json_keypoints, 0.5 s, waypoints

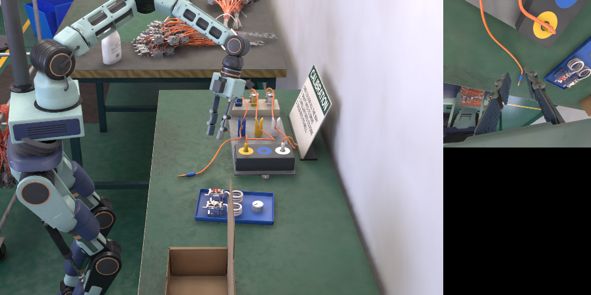R 512 -155 923, -29 -22 -93, 52 -85 4, 32. Base. Camera 90 -1841 1887, 22 83 -51, 97 -24 2
{"arm": {"points": [547.0, -129.2, 1034.5, 498.7, -133.3, 921.7, 525.7, -177.5, 923.6]}, "base": [0.0, 0.0, 0.000]}

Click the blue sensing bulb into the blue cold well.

{"arm": {"points": [520.8, -197.3, 993.5, 458.3, -180.2, 889.2, 465.4, -231.6, 889.4]}, "base": [0.1, 0.0, 0.000]}
